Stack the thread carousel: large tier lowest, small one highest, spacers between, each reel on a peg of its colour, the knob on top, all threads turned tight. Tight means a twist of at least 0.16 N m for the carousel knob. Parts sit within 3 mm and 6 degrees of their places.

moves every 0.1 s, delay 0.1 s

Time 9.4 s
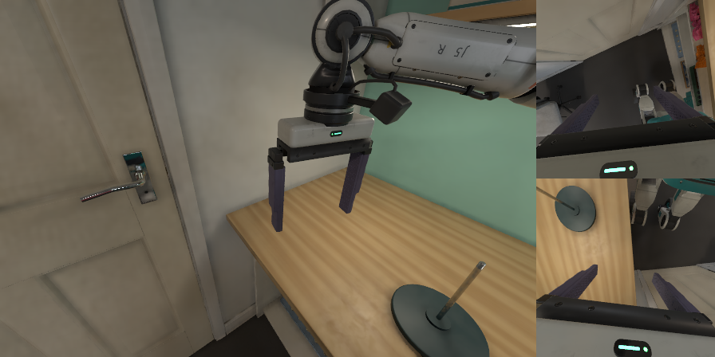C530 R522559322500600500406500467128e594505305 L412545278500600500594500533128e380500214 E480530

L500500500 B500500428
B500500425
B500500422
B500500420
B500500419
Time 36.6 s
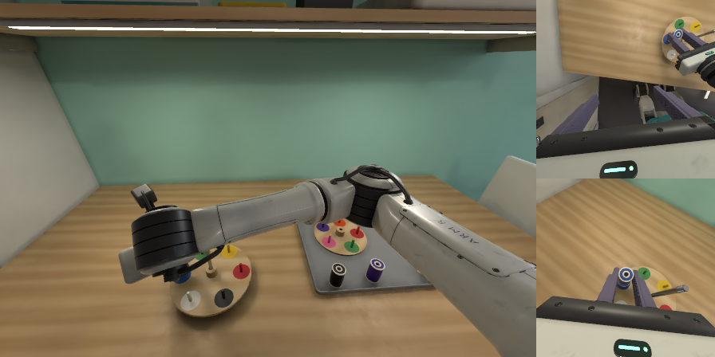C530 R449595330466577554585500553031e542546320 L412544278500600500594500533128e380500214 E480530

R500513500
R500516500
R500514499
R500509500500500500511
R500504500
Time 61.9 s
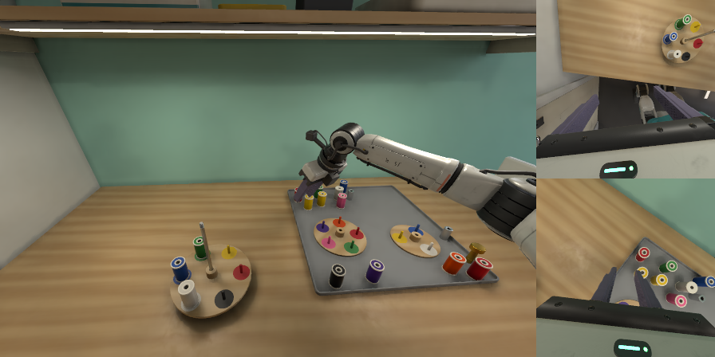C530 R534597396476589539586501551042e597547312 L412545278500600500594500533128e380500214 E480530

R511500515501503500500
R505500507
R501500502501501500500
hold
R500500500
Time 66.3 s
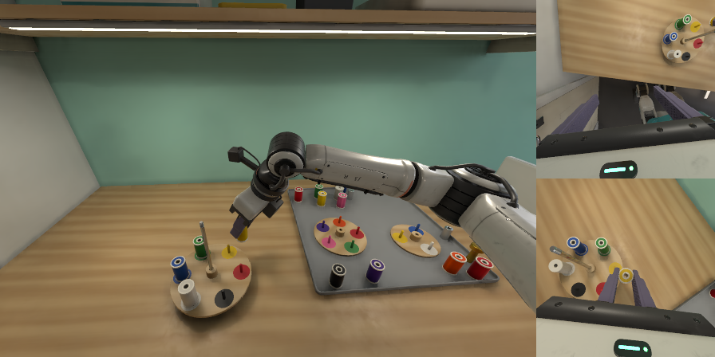C530 R483592348462588527556499583029e582546319 L412545278500600500594500533128e380500214 E480530

hold
hold
R494500499
R488501498
R484502497
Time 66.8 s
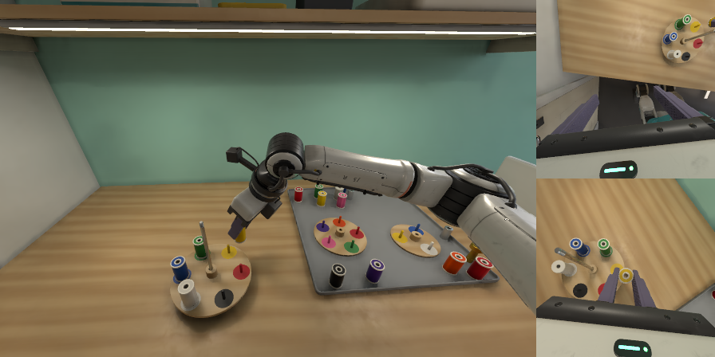C530 R481592347461588526556500583029e579546320 L412545278500600500594500533128e380500214 E480530

R484502496
R488504497
R493506499
R497508500
R499510499
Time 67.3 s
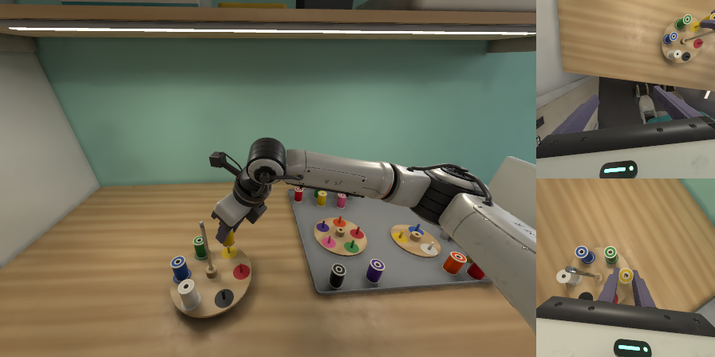C530 R474594346461588527556500583029e574547321 L412545278500600500594500533128e380500214 E480530

R500515499
R501518500
R500514500
R500509500500500500513
R500505500
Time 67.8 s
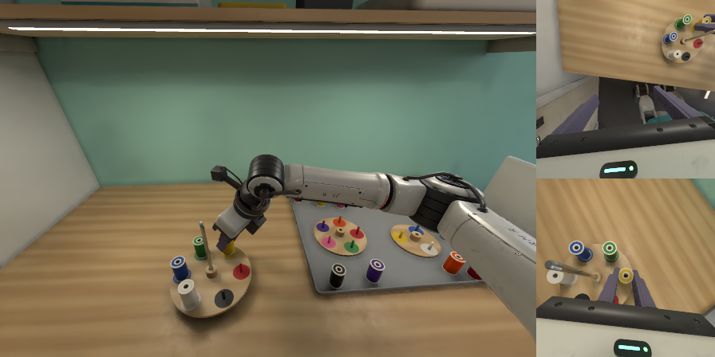C530 R474602346461588527556500583029e575551320 L412545278500600500594500533128e380500214 E480530

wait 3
R500500500
hold
hold
R500494500
R501487499
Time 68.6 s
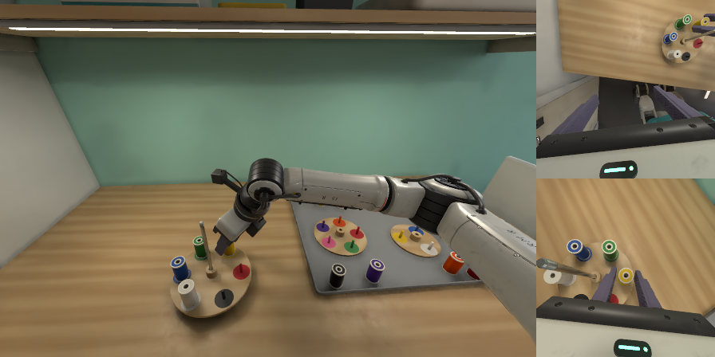C530 R474602346461588526556500583042e575551320 L412545278500600500594500533128e380500214 E480530

R507478495
R515473491
R528476487
R538485484499499500500
R544494485499495500500
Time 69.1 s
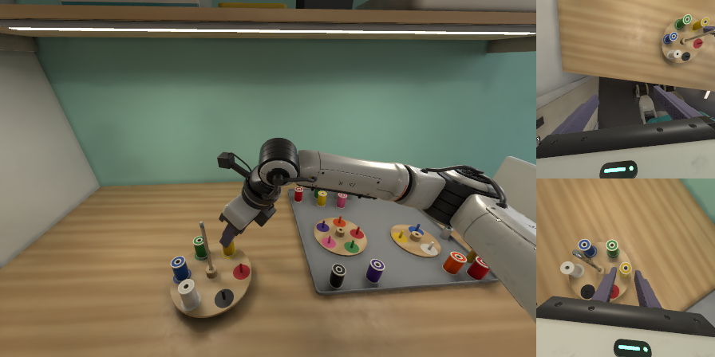C530 R484590341461588527556500583042e586546318 L412545278500600500594500533128e380500214 E480530

R547501487500491499500e548497478
R548506488500490499500e551498472
R547508489499491500500
R547509490499491500500
R547508490499491499500
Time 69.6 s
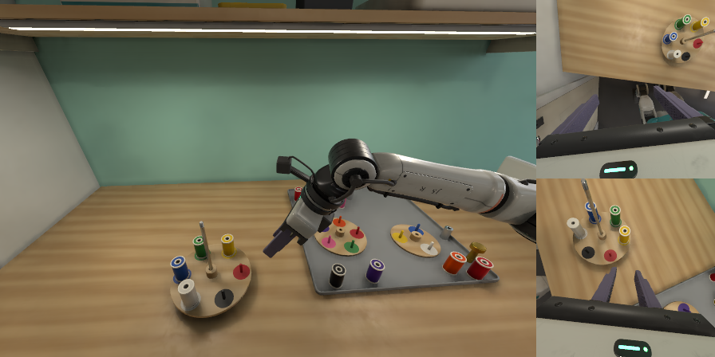C530 R509592334457588520542500591042e613545301 L412545278500600500594500533128e380500214 E480530

R547508490499492499500
R547508491500492500500
R544508491500492500500
R538507492499493499500
R527505494499495499500
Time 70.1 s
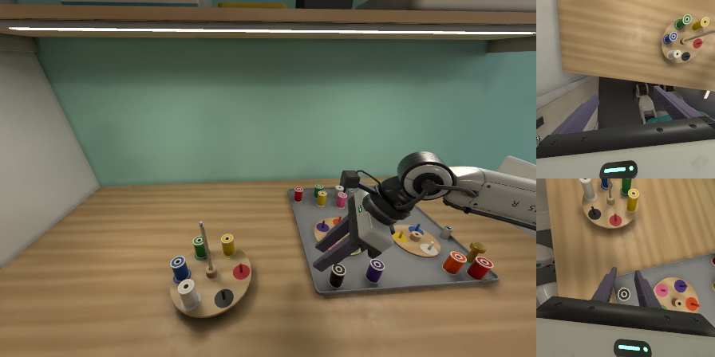C530 R535596329454588513528500596042e629541278 L412545278500600500594500533128e380500214 E480530

R516504496
R507502499500499500500
R502500500
hold
hold
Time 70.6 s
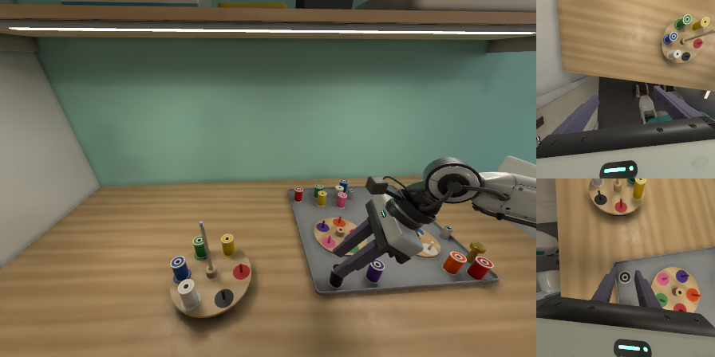C530 R541597327454588511524500597042e631540273 L412545278500600500594500533128e380500214 E480530

R500506501
R500513501500500499500
R500521501
R500525500
R500520500
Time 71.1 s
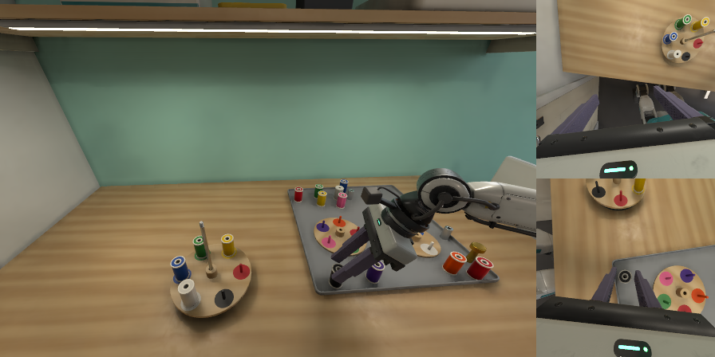C530 R541606327455589511524500597042e631541274 L412545278500600500594500533128e380500214 E480530

R500511500
R501505499
R501502500
hold
R500500500500500500481
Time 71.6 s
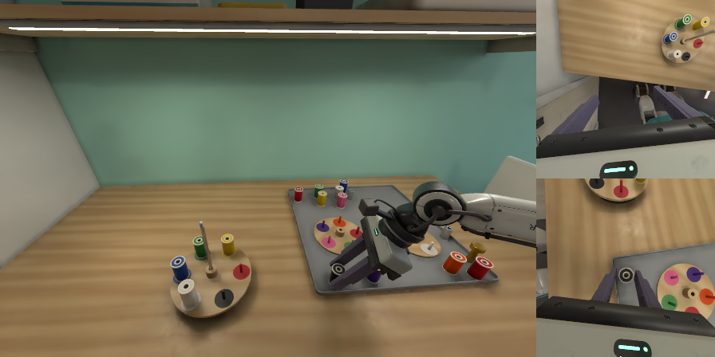C530 R541609327455589511524500597042e631541274 L412545278500600500594500533128e380500214 E480530

hold
hold
hold
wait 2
R499493501
R497485500
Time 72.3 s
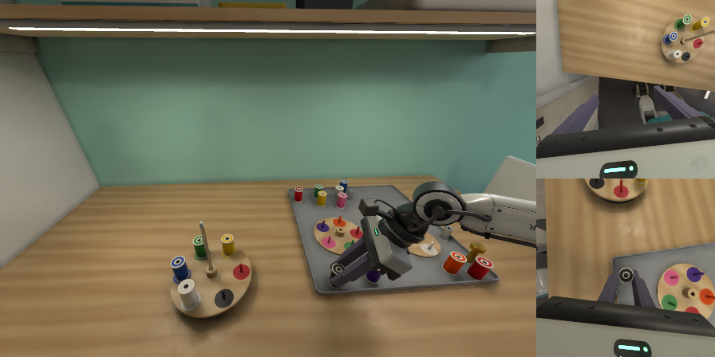C530 R541609327455589511524500597029e631541274 L412545278500600500594500533128e380500214 E480530

R484480497500498500500
R469479493500496500500
R458484491500495500500
R451489490500495501500e473509541
R448490490500495501500e468506543
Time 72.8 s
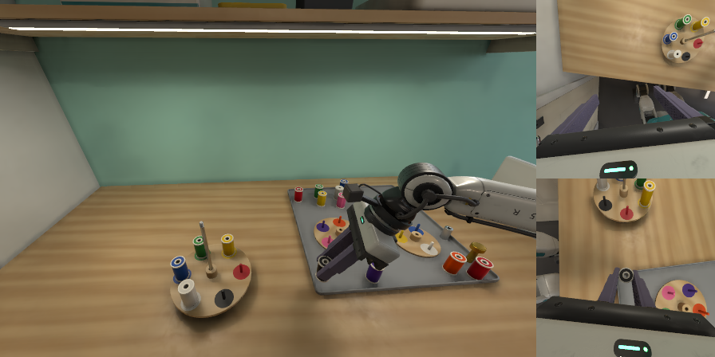C530 R526599324454589509518500598029e623545289 L412545278500600500594500533128e380500214 E480530

R447491490500494500500
R448492489500494500500
R448491489500495501500
R451491490500495501500
R456492491500495501500
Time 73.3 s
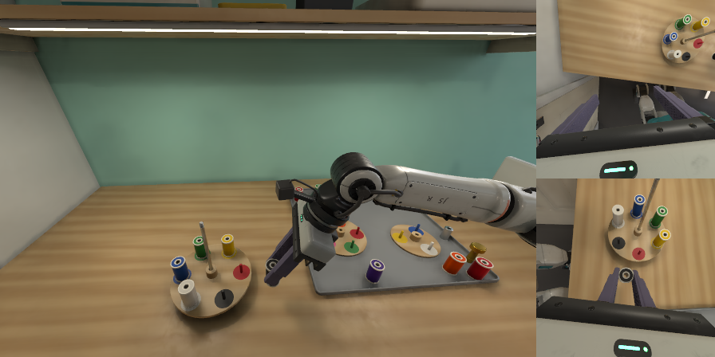C530 R497594319454589503508500600029e599548311 L412545278500600500594500533128e380500214 E480530

R468494494
R481496496500498501500
R491498498e493496503
hold
hold
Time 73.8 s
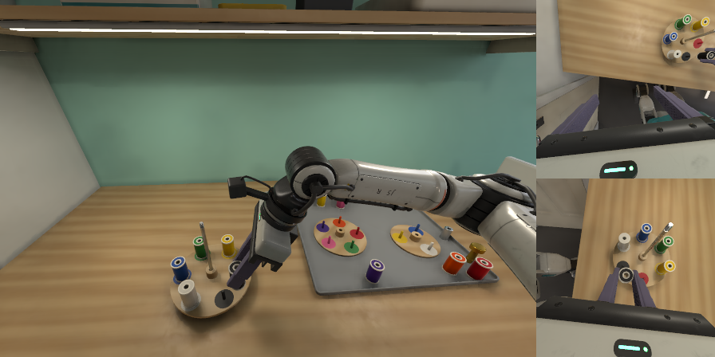C530 R484593316453588501503500600029e590548316 L412546278500600500594500533128e380500214 E480530

hold
R495501499
R489501497
R485502496501500499500
R485502496
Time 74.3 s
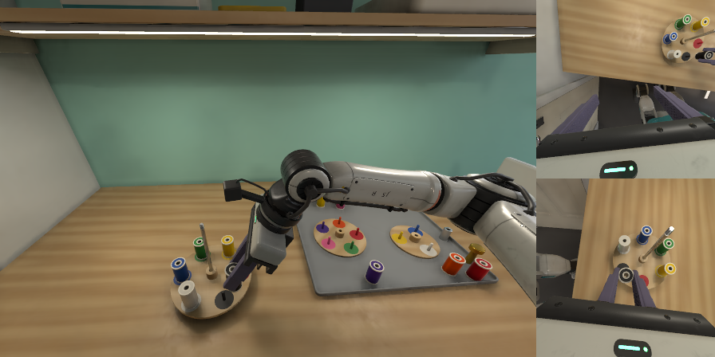C530 R481593316453588501503500600029e585548318 L412546278500600500594500533128e380500214 E480530

R488504498
R493506499
R497508499
R499510499
R500514499
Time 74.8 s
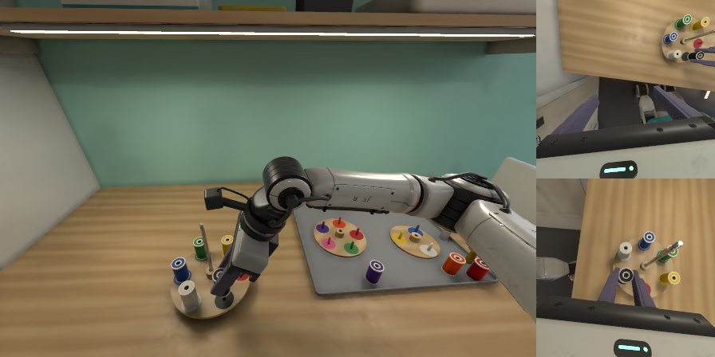C530 R476597315454589502503500600029e582550319 L412546278500600500594500533128e380500214 E480530

R500517500
R500514500
R500510500500500500513
R500505500
hold
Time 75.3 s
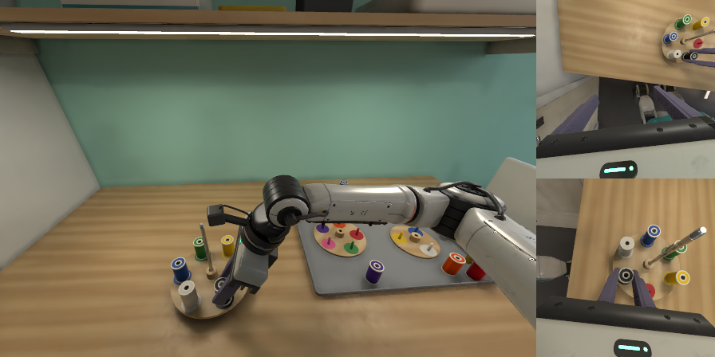C530 R476604314453589501503500600029e582553318 L412546278500600500594500533128e380500214 E480530

hold
hold
hold
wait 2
R500493500
R501484501
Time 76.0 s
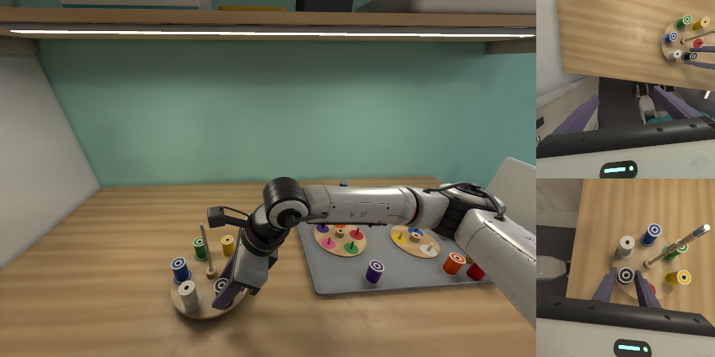C530 R476604315454589501503500600042e582553318 L412546278500600500594500533128e380500214 E480530

R504473502
R509466507
R520476520
R530491533499501500500
R531500542499506502500
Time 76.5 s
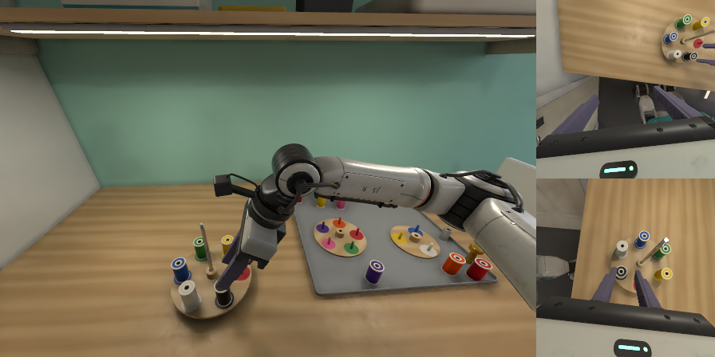C530 R483591321453588502503500600042e590548316 L412546278500600500594500533128e380501214 E480530

R527503546500511503500
R524505548501512503500
R523504549501512503500
R523504550501511503500
R523505550501511503500
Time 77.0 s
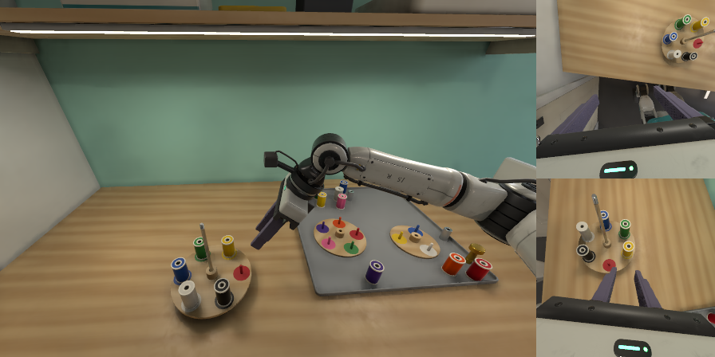C530 R498592347450586511522501597042e600549310 L412546278500600500594500533128e380500214 E480530

R522505549502511503500
R523504549502511503500
R523504550502511503500
R523505550502511503500e498499502
R522504549502511503500
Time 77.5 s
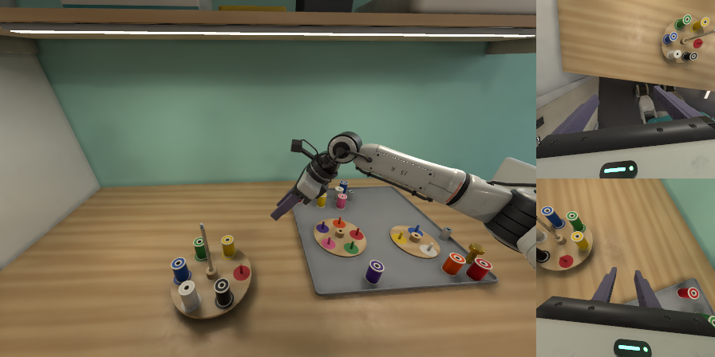C530 R511595375448582523542501591042e601550309 L412546278500600500594500533128e380501214 E480530

R523503550502511503500
R523504550502511502500
R522504549503511502500
R521503547503511502500
R519503542502510502500
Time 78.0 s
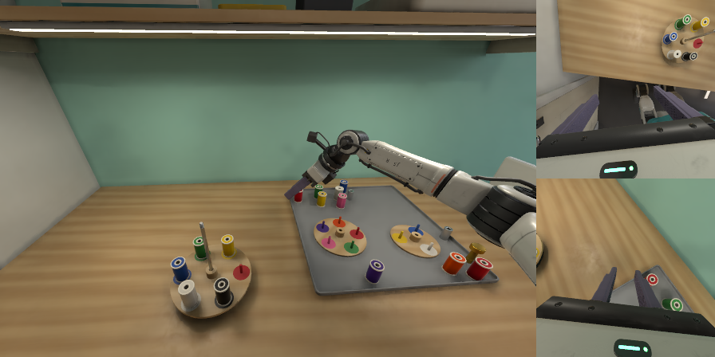C530 R524597402450579536559500581042e594551313 L412545278500600500594500533128e380500214 E480530

R513502530502507501500
R508501519502504501500
R503500509
hold
R500500500
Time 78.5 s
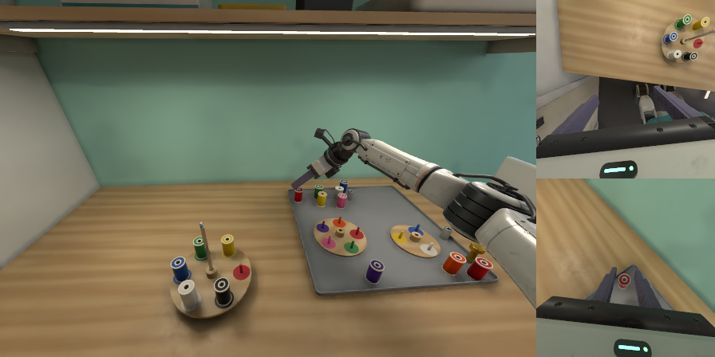C530 R530597414452577542566500575042e590551315 L412545278500600500594500533128e380500214 E480530

hold
R500501500
R500506500
R500513500
R500520500
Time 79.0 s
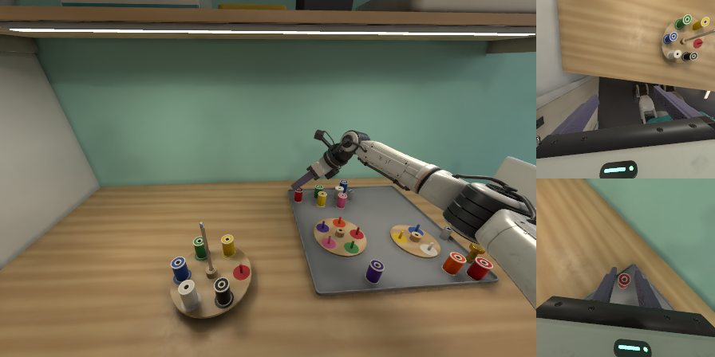C530 R530600414452577542566500575042e590553315 L412545278500600500594500533128e380500214 E480530

R500524500
R500520500
R500512500
R500505500
hold
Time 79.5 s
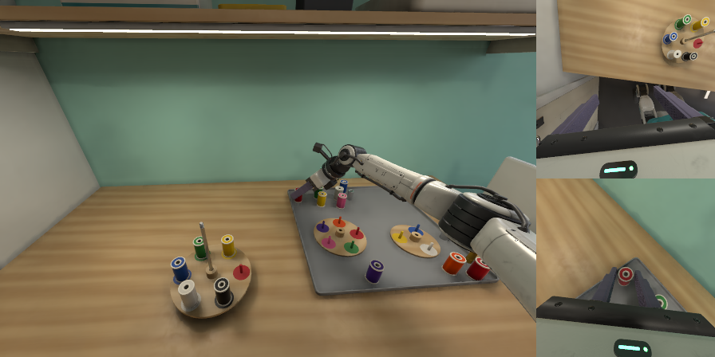C530 R530609414452577542566500575042e589556315 L412545278500600500594500533128e380500214 E480530

hold
R500500500500500500481
hold
hold
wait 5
R500493500
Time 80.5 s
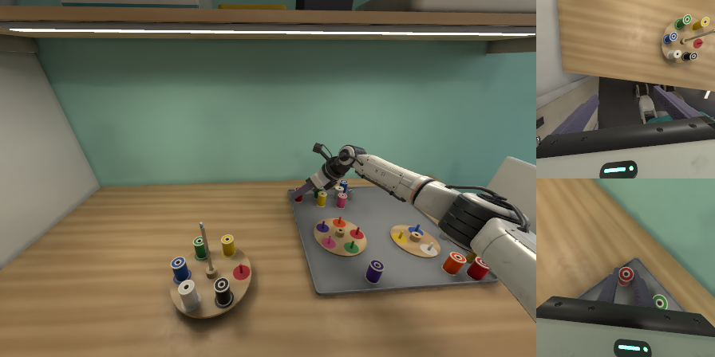C530 R530609414452577543566500575030e589556315 L412545278500600500594500533128e380500214 E480530

R499486497
R493481486500499500500
R486480472500497500500
R481485460500496500500
R478491454499495500500
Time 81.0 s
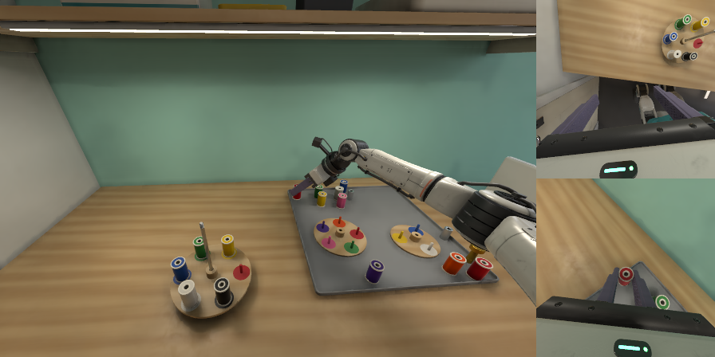C530 R526600405451576542565499576030e598553311 L412545278500600500594500533128e380500214 E480530

R476495451499494500500
R476495451499494500500
R476494451499494500500
R476494451499494500500
R476495451499494500500
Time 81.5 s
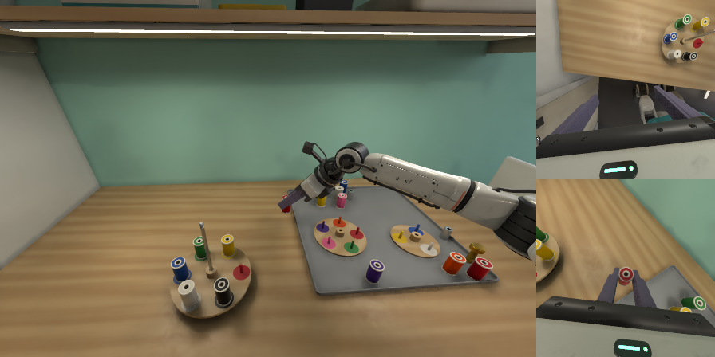C530 R512597379447577537557499582030e606552306 L412545278500600500594500533128e380500214 E480530

R476494451499494500500e504495498
R476494451499494500500e503495499
R476494452499494500500
R477495455500495500500
R480495460500495501500
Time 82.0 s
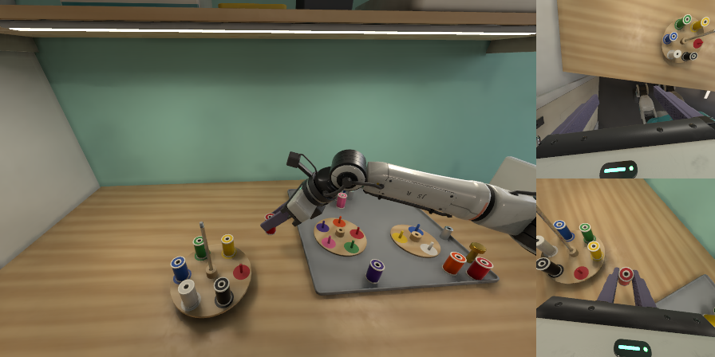C530 R499593352444577531548499588030e606550306 L412545278500600500594500533128e380500214 E480530

R486496470499496500500
R491498481499498500500
R495499492
R499500498500499500500
hold
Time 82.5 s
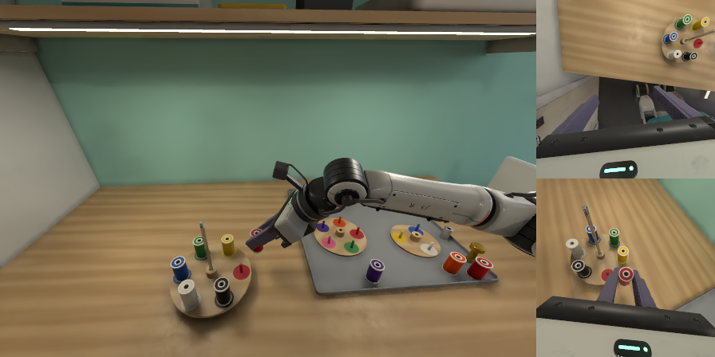C530 R493592340442577528544500590030e605551307 L412545278500600500594500533128e380500214 E480530

hold
hold
hold
R496500497
R491500492
R485501486
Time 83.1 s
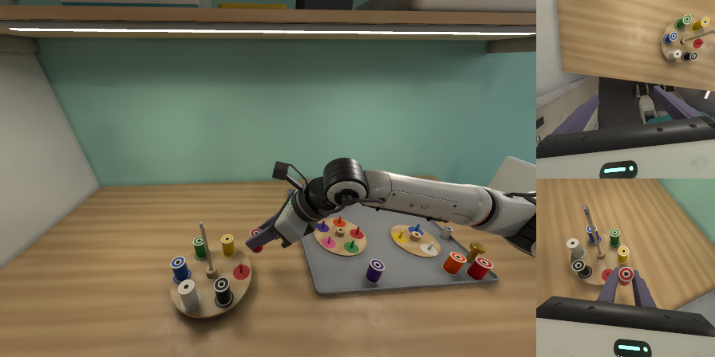C530 R492592339442577528543500590030e603551308 L412545278500600500594500533128e380500214 E480530

R481501482
R484501485
R489502490
R494505494
R497507496
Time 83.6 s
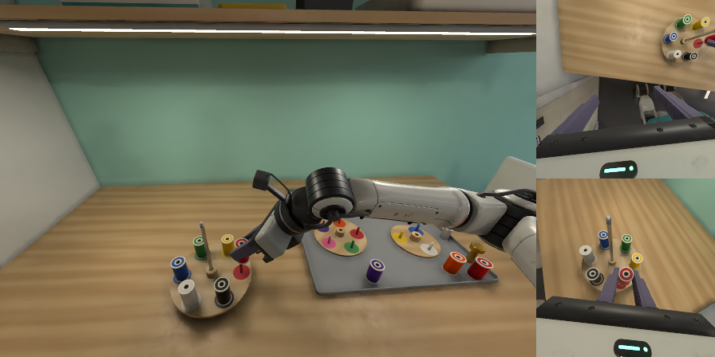C530 R484593332442577528543500590030e597553312 L412545278500600500594500533128e380500214 E480530

R498508498
R499510500e502502499
R500514501e503504498
R501517500e502505498
R501514500
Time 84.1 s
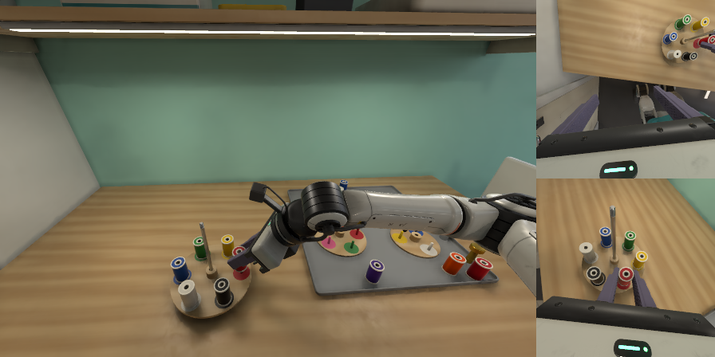C530 R483599331442577528543500590030e597555311 L412545278500600500594500533128e380500214 E480530

R500508500500500500512
R500504500
hold
hold
hold
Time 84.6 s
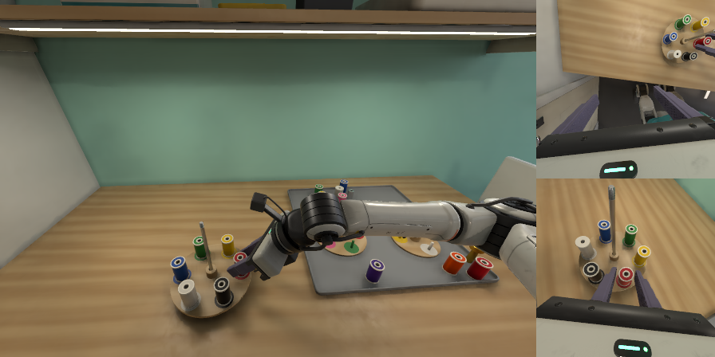C530 R483602331442577528543500590042e597556311 L412545278500600500594500533128e380500214 E480530

hold
R500493500
R502484499
R511475495
R523470491
R538477494500501500500
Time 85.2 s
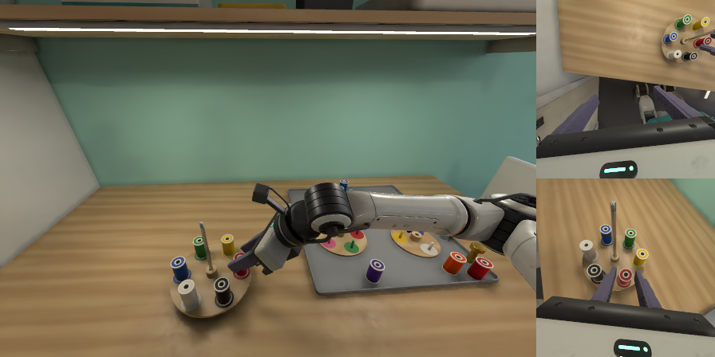C530 R487594330442577528543500590042e602551309 L412545278500600500594500533128e380500214 E480530

R549487500499502499500
R553496506499502498500
R554501511499503498491
R554504513498503498500
R554505514498503497500
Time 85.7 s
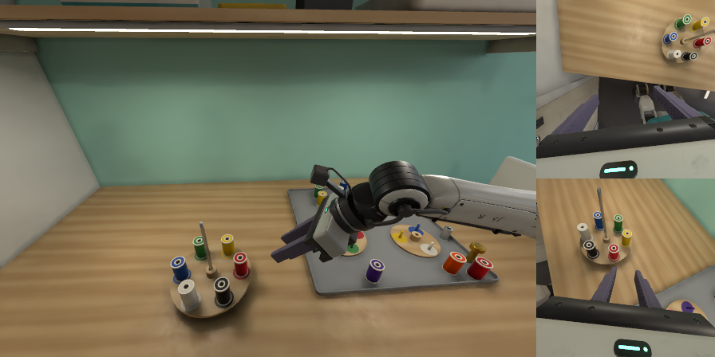C530 R514589332445578530547500588042e624544287 L412545278500600500594500533128e380500214 E480530

R554506515499503497500
R554505515499503498500
R554505515499503498500
R553505515499503497500
R553505515498503497500e508494476
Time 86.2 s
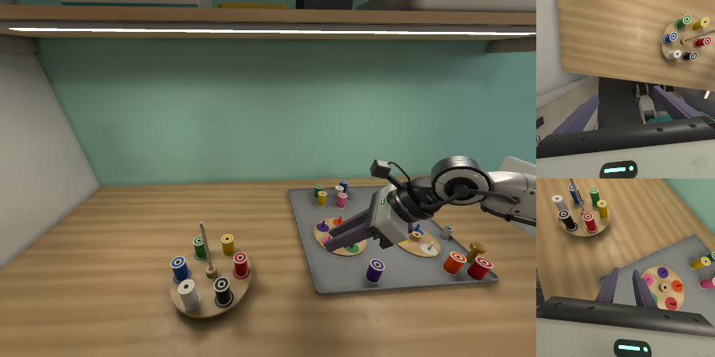C530 R545592340450581531552500585033e634537266 L412545278500600500594500533128e380500214 E480530

R553505514498503498500e506497478
R553506514499503498500
R554506514499503497500
R554505515499504497500
R553505515499504498500
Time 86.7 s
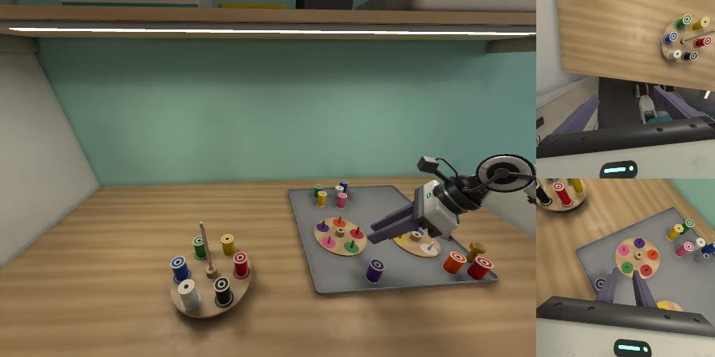C530 R575595347455584531557500582033e636535257 L412545278500600500594500533128e380500214 E480530

R553506514498503498500
R554505514498503497500
R553505514499503497500
R553505515499503497500
R553505515499504498500
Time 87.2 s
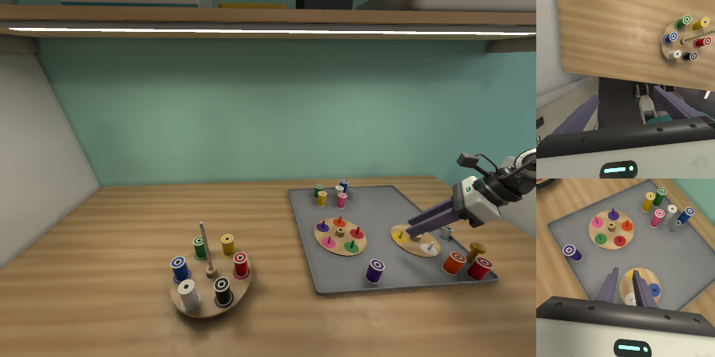C530 R605597355460586531561500579033e635536260 L412545278500600500594500533128e380500214 E480530

R553505514499504498500
R551505513499503497500
R545505513499503497500
R533503510
R521502506499502498500
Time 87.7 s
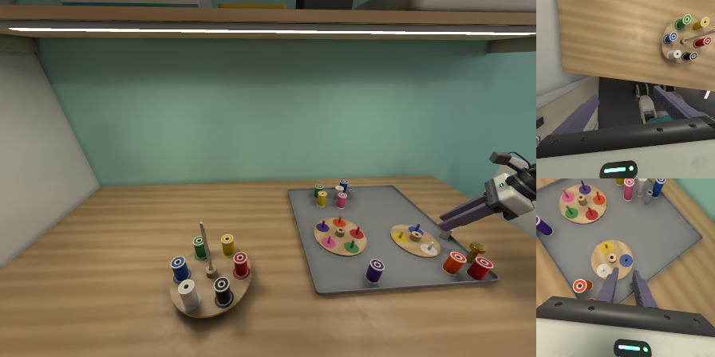C530 R632600362464588531566500575033e633539270 L412545278500600500594500533128e380500214 E480530

R510501503
hold
hold
hold
R500505501
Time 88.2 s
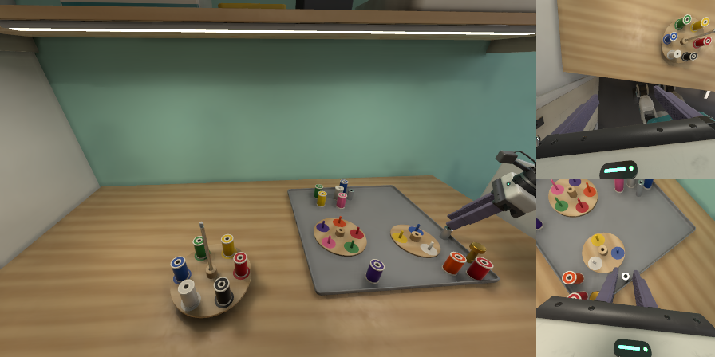C530 R635600363465588531567500574033e632540272 L412545278500600500594500533128e380500214 E480530

R501511501
R501518501
R500522501
R500518500
R500510500
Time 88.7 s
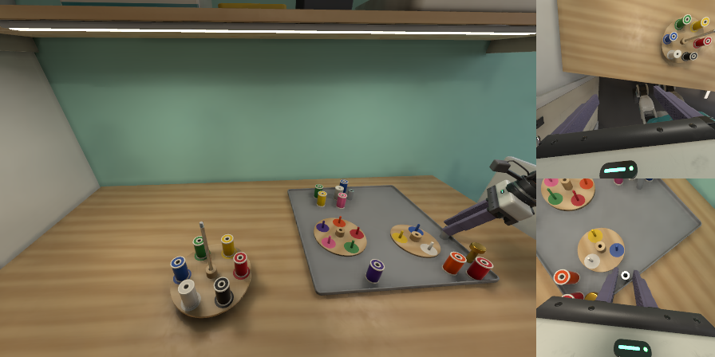C530 R636609363465589531567500574033e632541273 L412545278500600500594500533128e380500214 E480530

R500504500
hold
hold
R500500500500500500479
hold
hold
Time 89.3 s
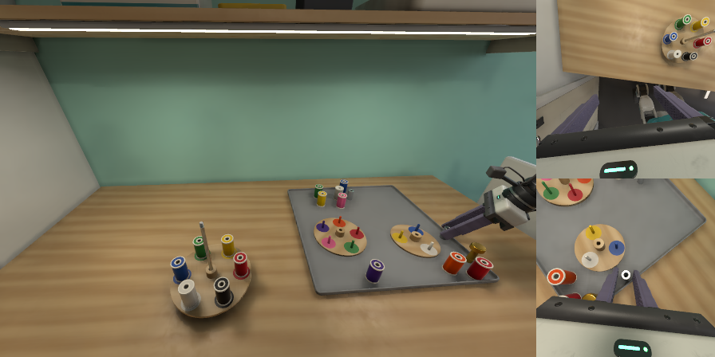C530 R636610363465588531567500574033e632541273 L412545278500600500594500533128e380500214 E480530

hold
hold
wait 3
R500493500
R498485500
R485477497500499500500
